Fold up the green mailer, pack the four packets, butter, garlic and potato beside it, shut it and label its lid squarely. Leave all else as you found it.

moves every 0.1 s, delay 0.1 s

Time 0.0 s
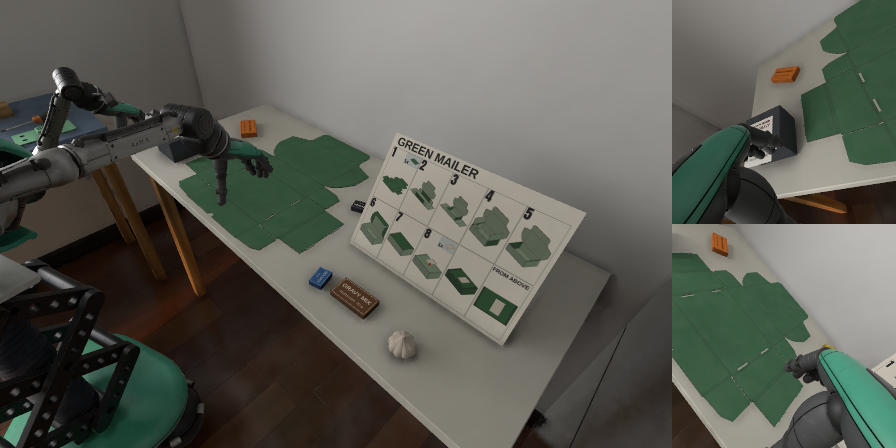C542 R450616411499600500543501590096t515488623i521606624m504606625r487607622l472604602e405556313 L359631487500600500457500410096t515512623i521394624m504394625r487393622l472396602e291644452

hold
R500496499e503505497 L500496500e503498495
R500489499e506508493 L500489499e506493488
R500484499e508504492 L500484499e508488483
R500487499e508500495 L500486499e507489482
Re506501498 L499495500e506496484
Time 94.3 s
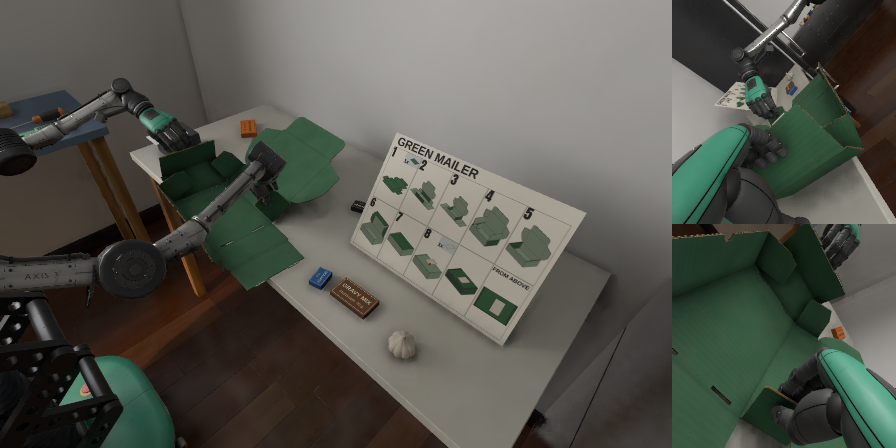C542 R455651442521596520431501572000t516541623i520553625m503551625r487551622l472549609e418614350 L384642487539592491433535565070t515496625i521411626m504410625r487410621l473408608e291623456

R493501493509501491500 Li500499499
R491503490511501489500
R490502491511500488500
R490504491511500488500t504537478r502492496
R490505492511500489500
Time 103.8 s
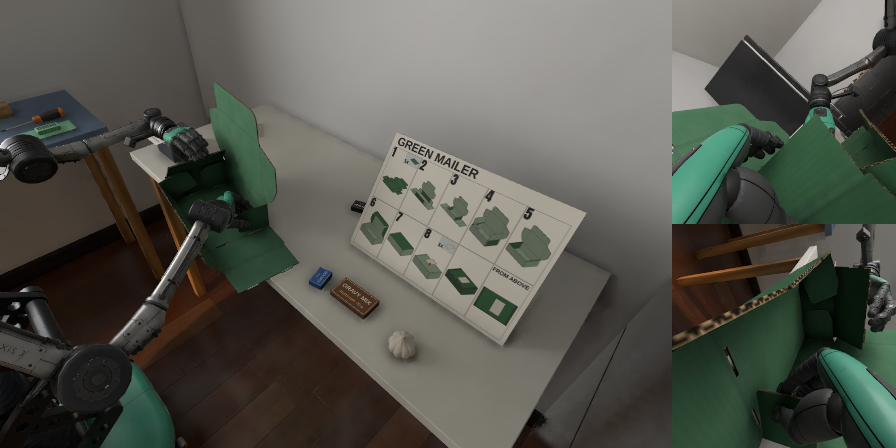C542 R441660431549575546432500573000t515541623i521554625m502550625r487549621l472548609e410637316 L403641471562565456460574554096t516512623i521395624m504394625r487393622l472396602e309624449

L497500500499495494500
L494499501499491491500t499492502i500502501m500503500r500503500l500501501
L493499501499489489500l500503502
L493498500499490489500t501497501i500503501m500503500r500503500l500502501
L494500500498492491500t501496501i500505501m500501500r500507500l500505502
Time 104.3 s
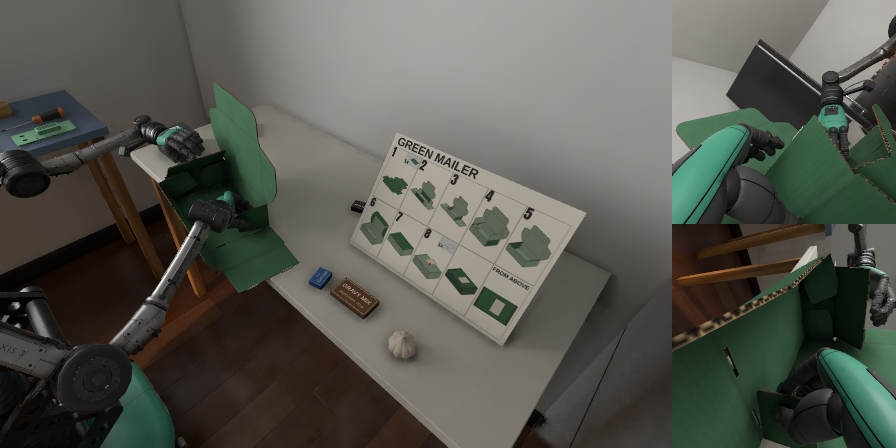C542 R441660431549575546432500573000t515541623i521554625m502550625r487549621l472548609e410637316 L401640472576555465464580547095t514507624i521397625m504397625r487397622l472399604e300635443

L495500501498493492500t501493502i500505501
L496501501499495494500i500504501m500501501l500502502
L497502501499497496500t501494501m500501500r500502500l500501501
L498503502499498497500
L499504502i500501500
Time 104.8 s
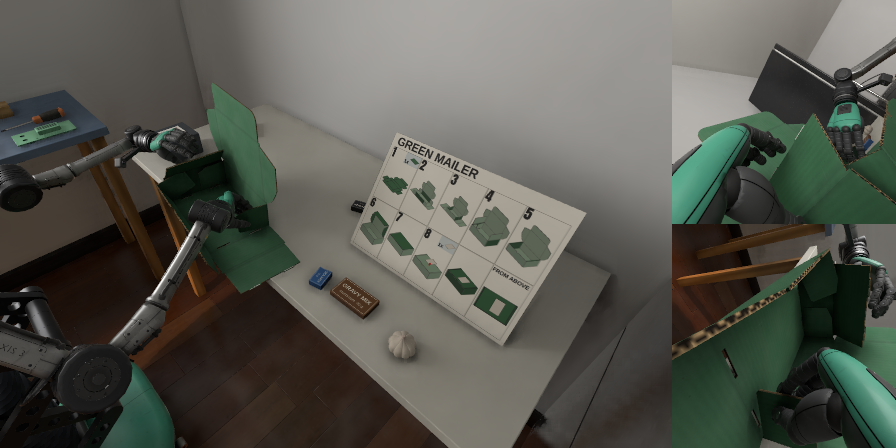C542 R441660431549575546432500573000t515541623i521554625m502550625r487549621l472548609e410637316 L399640473584546471468585543086t515502626i521403627m504399626r487404622l472403606e297640439

L499504502t500497501
L500503501501501502500m500501500r500501500l500501500
L502504500504503506500i500501499
L504504499507505510500t500497500i500501500
L505504498508506512500
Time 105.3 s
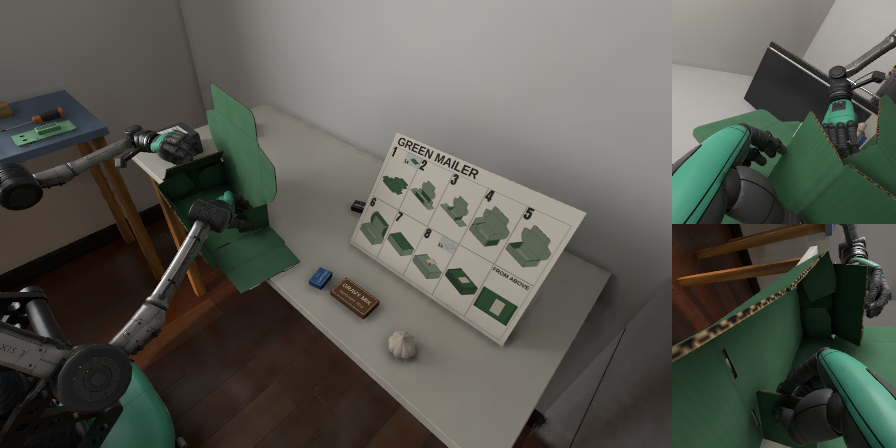C542 R441660431549575546431500573000t515541623i521553625m502550625r487549621l472548609e410637316 L399642473579553471464580548082t515500626i521405626m504400625r487405622l472404606e298638442

L505504498508506513500
L505505498508505513500l500500501
Rt502534482r501498500 L505505499507505513500m500501500r500501500
L506505499507506513500
L506505500506506513500t501499500i500502500
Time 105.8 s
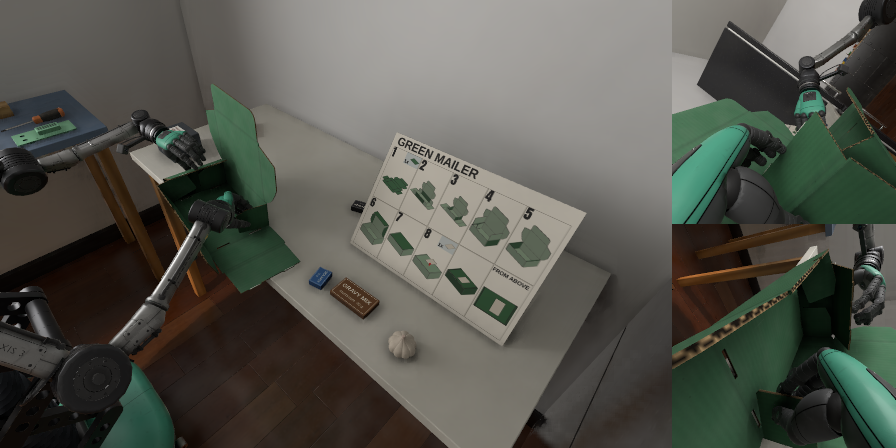C542 R441660431549575546431500573000t514541623i521553625m502550625r487549622l472548609e410637316 L401645472561574472453562563081t515498626i521404626m504401625r487405622l472404607e302630448

L505505501506505513500t501497500i500503500m500501500
Ri498474485r500497499 L504506501507503512500t500496500
L504507500507502511500t500495500i500505500m500502500r500501500l500501501
L504507500507502510500t500494500i500506500m500503500r500502500
Rr500499499 L504506501507501509500t500494500i500507501m500503500l500502501
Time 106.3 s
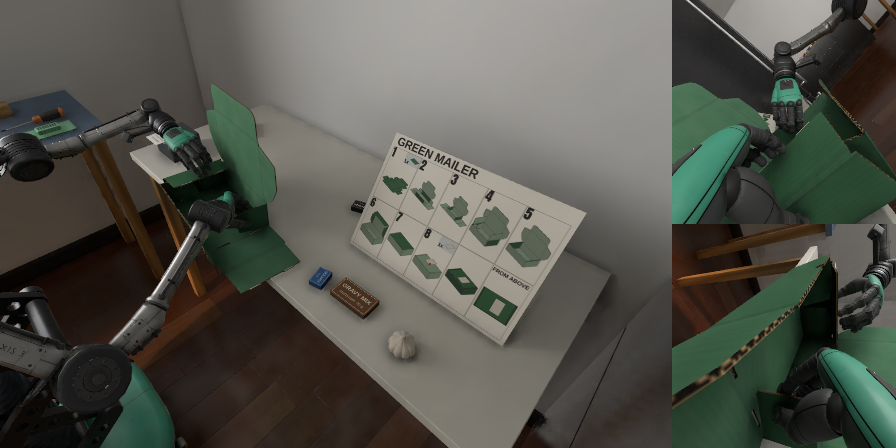C542 R441660431549575546431500573000t514541623i521553625m502550625r487548622l472548609e410637316 L402649472543588478446544572075t515493626i521405626m504403625r488406622l472406607e307623451

L503506501507501508500t500493500i499508501m500504500r500503500l500502501
L503507501507501507500t500492500i499510501m500504500
L502506501505500506500t500492499i499512500m500504500r500503500l500502501
L501505501503500504500t500491499i500512500m500503500
Rr501498499l499500500 Lt500490498i500513500m500505500r500503500l500503501
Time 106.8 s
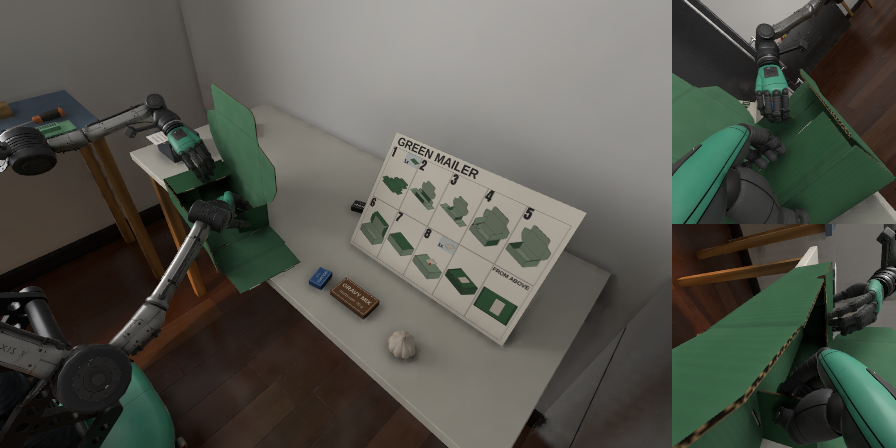C542 R441660431549575546431500573000t514541623i521553625m502550625r486549622l472548609e410637316 L403651472532594486443531576066t516487625i521406625m504407625r488410622l472408608e309620452

Lt500487498i500516500m500508500r500505500l500505501
Lt501485497i500518499m500509499r500507500l500506500
Rr501497499l501500500 Lt501483497i500519499m500510499r500508500l500507500
Rt501522491i499483492m502491495r500498499 Lt501482496i500520499m500510499r500506500l500505500
Rt500504499i500497499m501498499r500499500l500499500 Lt501480496i500520499m500510500r500505500l500504500
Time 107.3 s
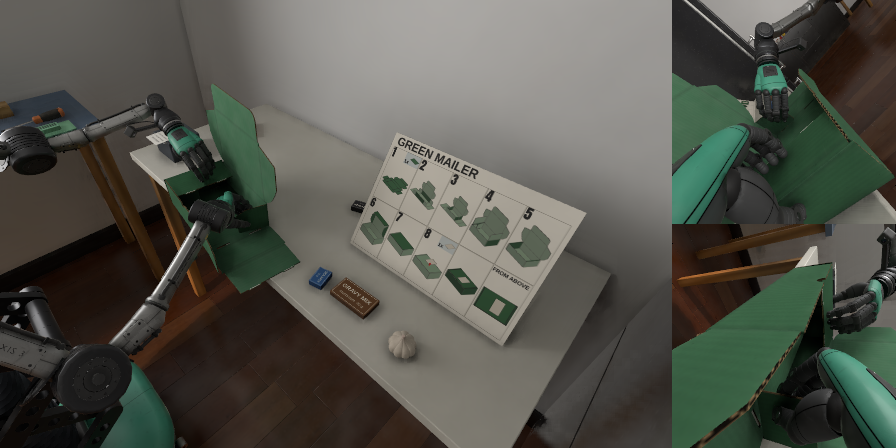C542 R441660431548575546431500573000t514540623i521553625m502550625r487548622l472548609e410637316 L402651473533594486443531576055t516482624i521412625m504414625r488420622l472418609e310620452

Rt500499500i500501500m500501500r500501500l499501500 Lt501479495i500521498m500510499l500503500
Rt500499500i499502500m500502500r500502500l499502500 L501504500t501477494i500521498r500503500
Rt500499500i500502500m500502500r500503500l500503500 Lt501476494i500522498m501510499l500502500
Rt500499500i500502500m500502500r500503500l500503500 Lt501474494i500523498m501510499r500502500
Rt500493500i500507500m500510500r500511500l499509500 Lt501473493i500524498m501511499l500502500
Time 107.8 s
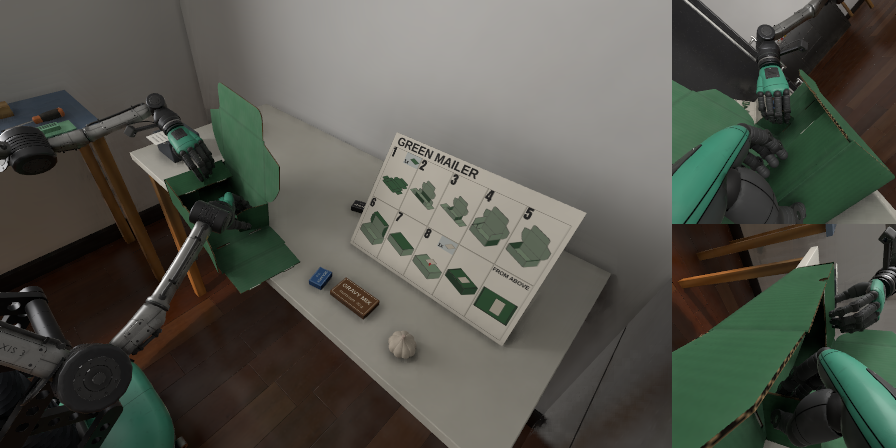C542 R441661431548575545431500573003t514537624i521557625m503553625r487551622l471551609e410637316 L402650473533593485443532576051t516482624i521414625m504416625r488424622l472422609e309620452

Rt501486500i500512500m500514500r500515500l499516501 Lr500502500l500502500
Rt501483500i500516500m501517500r500519500l500519501 Lt501478495i500520498m500509499
Rt501487500i500512500m501514500r501512500l501516500 Lt500482496i500518498m500508499
Rt500494500r501509500l500510500 Lt500484497i500516499m500507500
Rl501506499 Lt500486498i500515499m500506500
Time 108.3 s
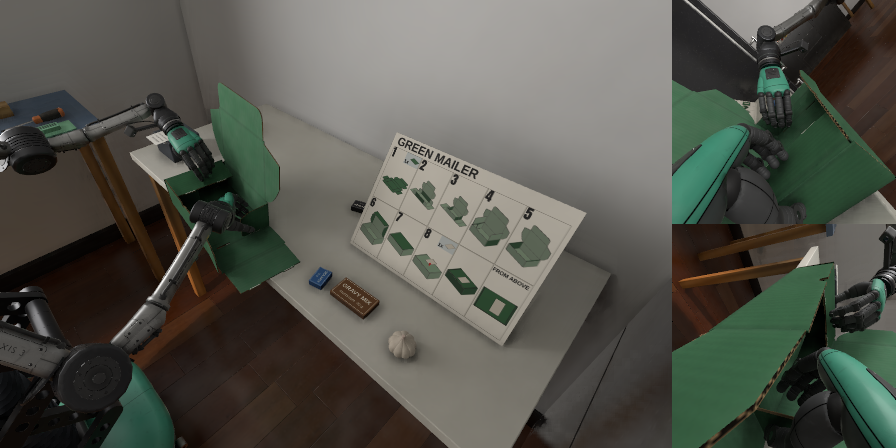C542 R441661431548575545431500573040t515519624i521574625m503574625r487572622l471574610e410637316 L403650473533593485443532576051t516482624i520415625m504418625r488426622l472424609e310620452

Lt500487498
Lt500488498i500514499m500505500
R501492500 Lt500488498i500513499
R500471500
R498454501500501501500t500496500i500504500m501504500r500505500l500505500
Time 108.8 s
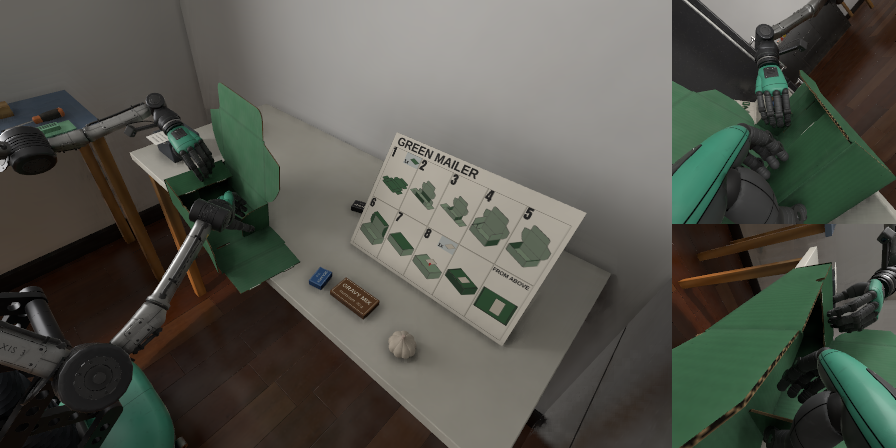C542 R441656430548575545431500573041t515519624i521574625m503575625r488575622l472577609e411636316 L403650472533593486443532576051t516483625i520416625m504418625r488426622l472424609e310620452

R493452503499505505500t500490500i500510500m501510500r500510500l500510500
R486460505497511511500t500485500i500515500m500514500r500515500l501513500
R477472508495519518500t500483500i500517500m500516500r500517499l500514498e499499524
R471482509493525523500t500482500i500517500m500517500r500516499l500513496e493504528
R468489509493529526500t500483499i500513500m500517500r500514500l500512494
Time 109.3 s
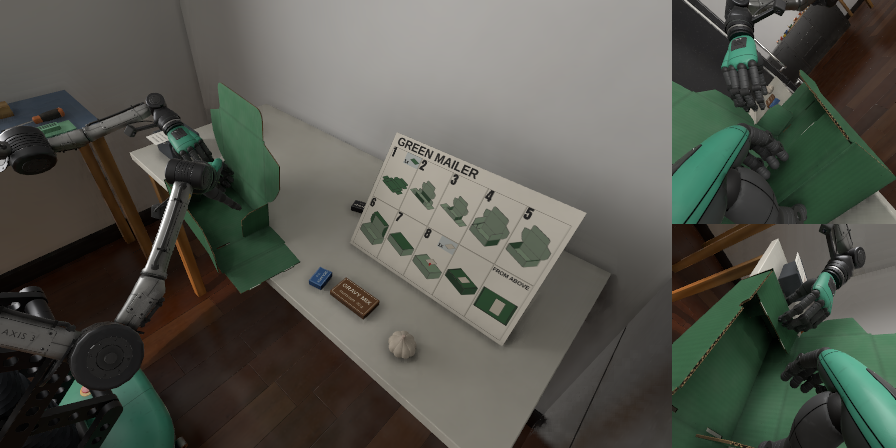C542 R432638432538588528453492588083t515498625i521596626m504595625r488596622l472596607e412633326 L403650472533593486443532576051t516483625i520416625m504418625r488426622l472424609e310620452

R467495505493529526500i500507499r500508500
R465501498494526524500i500504499r500506500
R465509491495520518500
R469521485497510510500
R477529485
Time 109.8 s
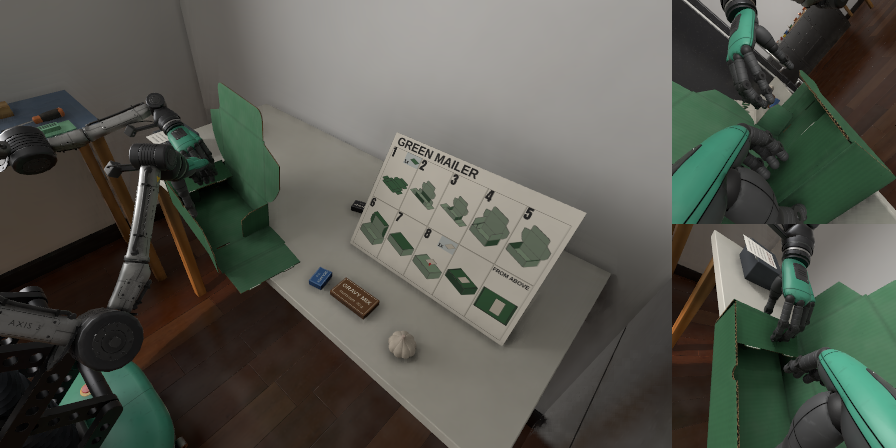C542 R413641429512599509494492599096t515488623i521605624m504606625r487607622l472604602e405639330 L403650473533593486443532576051t516483625i520416625m504418625r488426622l472424609e310620452

R490532492
R500528500
R506519505
R509509507
R510501508
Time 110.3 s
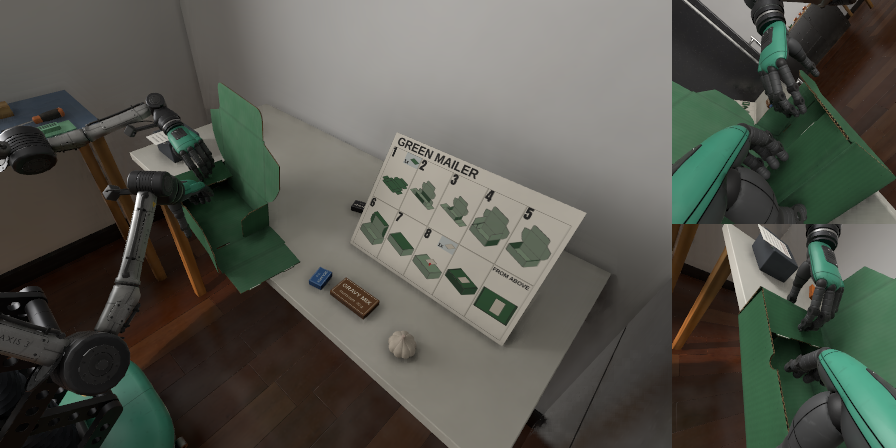C542 R412652428511599509494492599096t515488623i521605624m504606625r487607622l472604602e402643325 L403650472533593486443532576051t516483625i520416625m504418625r488426622l472424609e310620452

R509499507500501500500
R506499504
hold
hold
hold
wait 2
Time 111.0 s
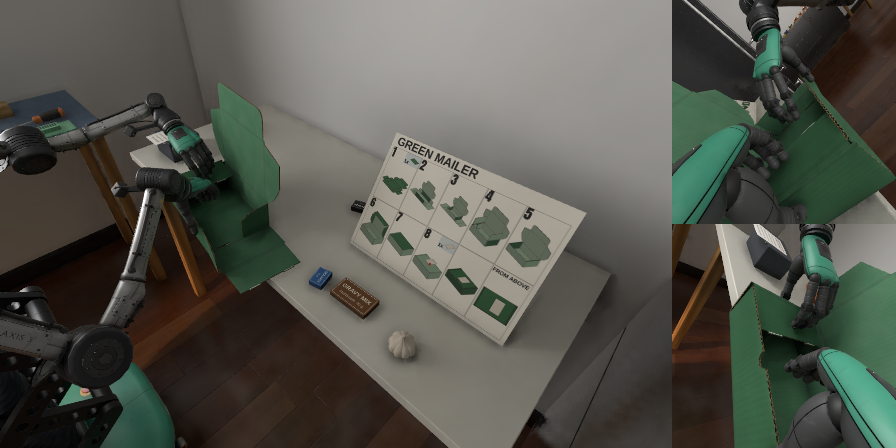C542 R414652430511599509495492600096t515488623i521605624m504606625r487607622l472604602e403642327 L403650472533593486443532576051t516483625i520416625m504418625r488426622l472424609e310620452

R501501501
hold
R501501501
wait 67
L500504500500499501500
L501502500499499500500t500490498i500512499r500499500l500499500
L501501500498499499500t500497500i501508500m500503500r500496500l500496500
L501499500497499498500t499503500i501503500m500501500r500494500l500494500
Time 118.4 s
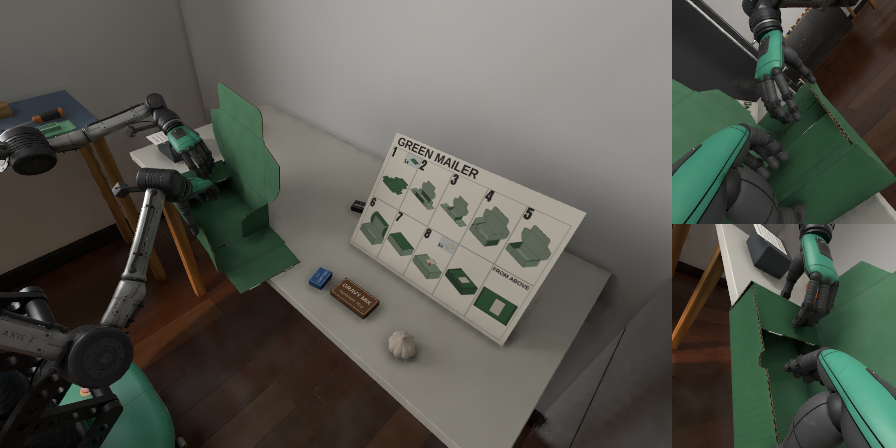C542 R414652430511599509495492600096t515488623i521605624m504606625r487607622l472604602e403642327 L403650473534593484443534575049t516483624i521418625m504420625r488424622l472422609e309620452

L501498500497499498500t499504500i500501500m500499500r500494500l500494500
L501497500498500498500t499504500
L500497500499500498500
Lt500501500
L500500500t500499500
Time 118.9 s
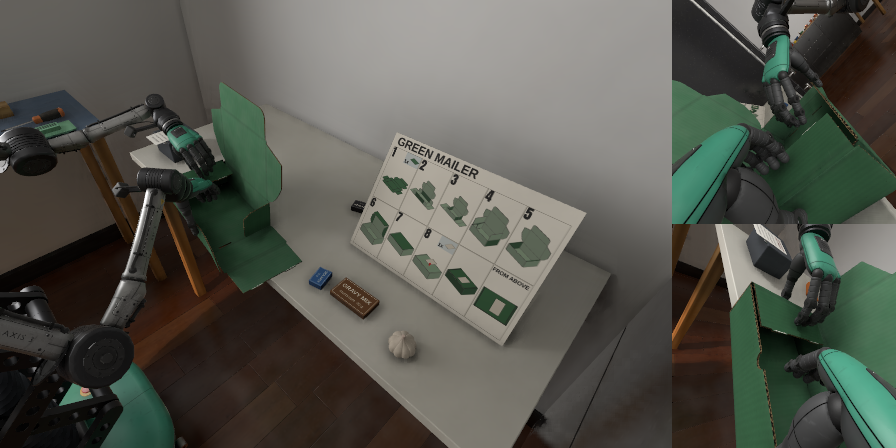C542 R414652430511599509495492600096t515487622i521605624m504606625r487607622l472604602e403642327 L403649473537591481444538573054t515488625i520419625m504419625r488418622l472416609e309621451

Rt500501501 Lt500499500i501500500
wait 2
Rt500502500 L500503500502500502500r500501500l500502500
L501505500504500503500t500493500i500504500m500502500r500503500l500503500
L501506500505500504500t501484498i500509499m500504499
Rt500501500 L501506500505500504500t501480496i499512499m500506499r500505500l500505500e500496503
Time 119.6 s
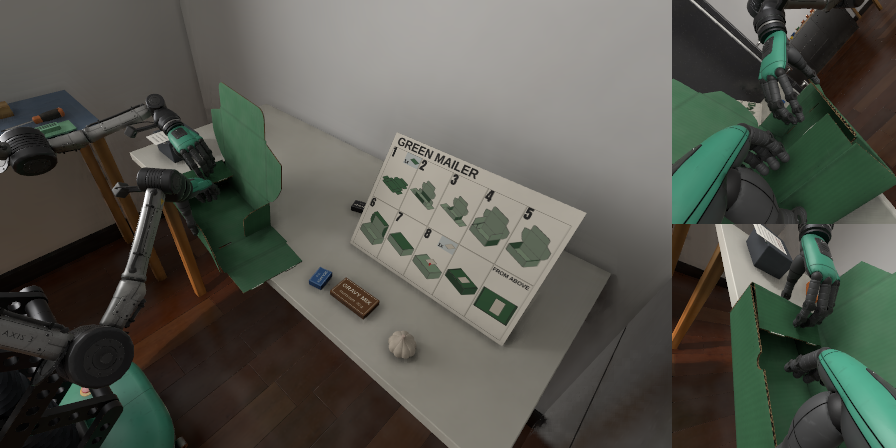C542 R414652430511599509495492600096t515489623i521605624m504606625r487607622l472604602e403642327 L403650473534593485442533575048t515483625i521419625m504421625r488421622l472419609e309620452

L502506500505500505500t502478495i499513498m500506499
L502506500505500505500t501491498i500507499m500502500
Rt500499500 L502506499506500505500t500496500i500508499m500504500r500506500l500505500
R500500500 L502508500507500506500t499503501i500506500m500503500r500506500l500506500
L501511501507500507500
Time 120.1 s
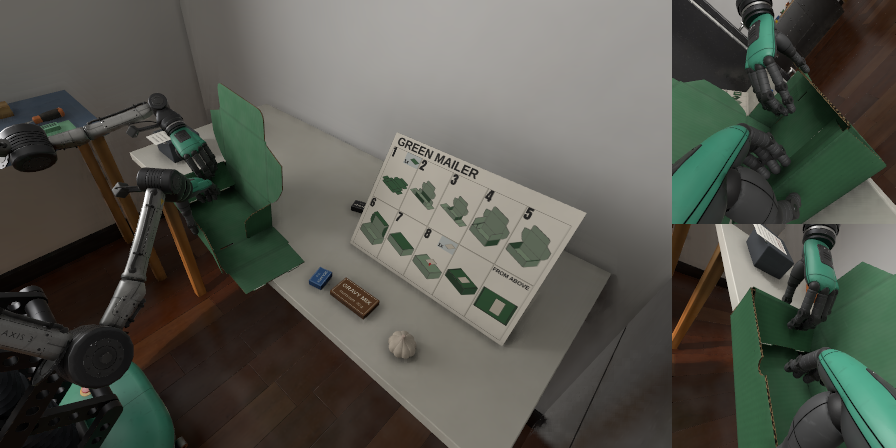C542 R414652430511599509495492600096t515488623i521605624m504606625r487607622l472604602e403642327 L404653473525597495440520577031t515473623i521427625m504427624r488428622l472427609e311618452

L501512502507500507500i500502500
L500512502507500506500t501500500m500499500
L498512503506500504500t501497500i500503500m500501501r500502500l500501500
L497511503505500503500l500502500
L497511503504500503500m500502500r500502500
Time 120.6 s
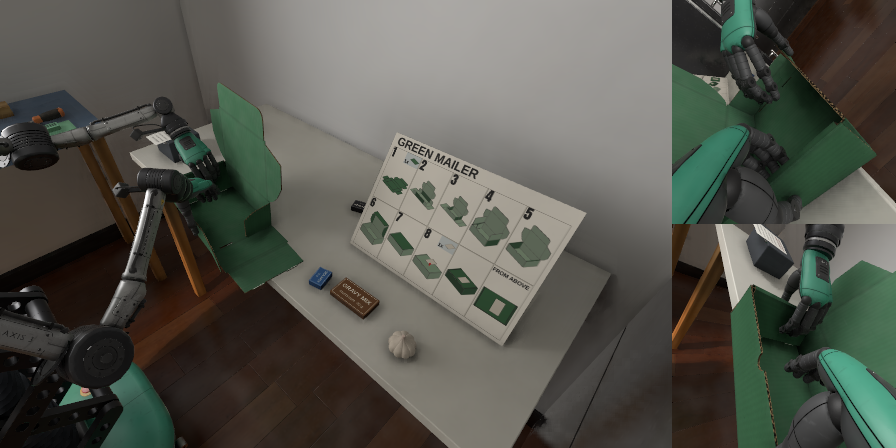C542 R414652430511599509495492600096t516488623i521605624m504606625r487607622l472604602e403642327 L403658474517598505439506579030t515473623i521428625m504428625r488431622l472430609e312617452

L498510503503500503500t500496500i500505500m500503500r500503500l500502500
L498508503502500502500t500495499r500502499l500502500
L498506502502500501500t500493498i500505499m500503499r500502499l501502500
L498507502502500501500t500492498i500506499m500504499l501503500
Lt501492498i500507499
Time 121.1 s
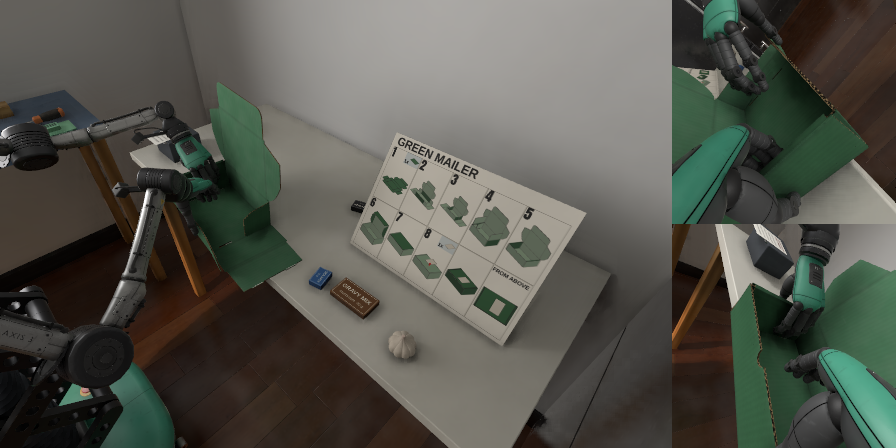C542 R414652430511599509495492600096t516488623i521605624m504606625r487607622l472604602e403642327 L403661475514599509439501579024t515470623i521431625m504431625r488433621l473433609e312617452

Lt501491498i500508499
Lt501490498
L498506502t501489497i500508498m500504499
Lt501488497i500509498
Lt501487496i500510498
Lt502486496m501505499
L498506503t502485495i500511497r500502500
Lt502484495i500512497
hold
Lt502482494i499513497m500506498r500503500
hold
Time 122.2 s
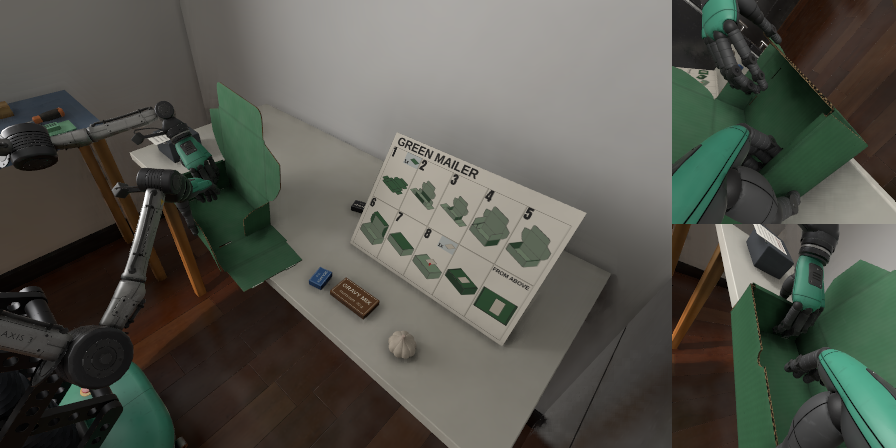C542 R414652430511599509495492600096t516488623i521605624m504606625r487607622l472604602e403642327 L403661476514599509439501579023t516469623i521431625m504431625r488433621l473434609e312617452

L497506503t502480493i499514496m500507498r500503499
hold
Lt502479492i500515496r500504499
Lt503478492r501503499
Lt503477491i500516496m500507498
hold
Lt503475490i500517495m500508498
hold
Lt503473489i499518495
Lt503472488i499519494m501509497
hold
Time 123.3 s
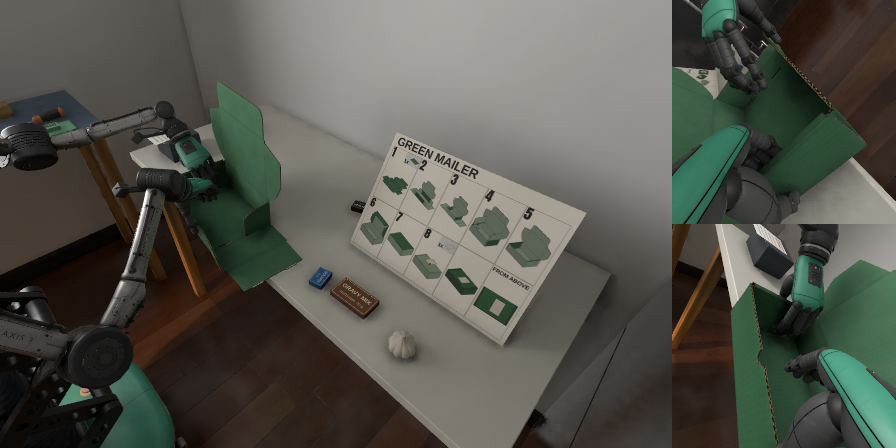C542 R414652430511599509495492600096t516488623i521605624m504606625r487607622l472604602e403642327 L402661476514599509439501579021t515468623i520432625m504432625r488434621l473434609e312617452

Lt504470487i500520494r500504499
L498504502
L498503502t504469485i499521493m500510497
L498502502
L498501503t504467484i499522492
L498500502
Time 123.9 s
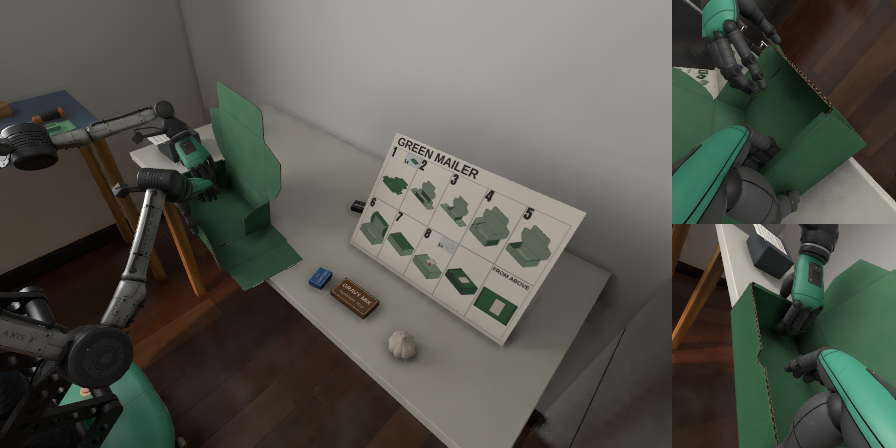C542 R414652430511599509495492600096t516488623i521605624m504606625r487607622l472604602e403642327 L402661476514599509439501579020t516467623i520432625m504432625r488434621l473434609e312617452

L498499502t504466483i500523492m501511496r500505499
Lt505464482i500525491m501513496l500503500
hold
Lt504466482i501524491m500512496r500504499l500503500
hold
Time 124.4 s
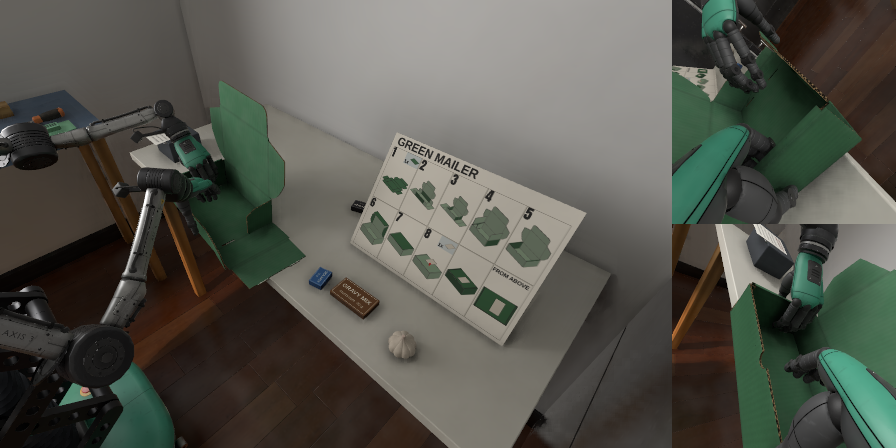C542 R414652430511599509495492600096t516488623i521605624m504606625r487607622l472604602e403642327 L401661477513599509439501579003t516457620i519439623m504439623r488438620l473437609e311617452

Lt502477488i500520492m500509497l500503500
Lt500484493i498516495m501507498r500501500
hold
hold
Lt500480492i499516494m500508498l500502500
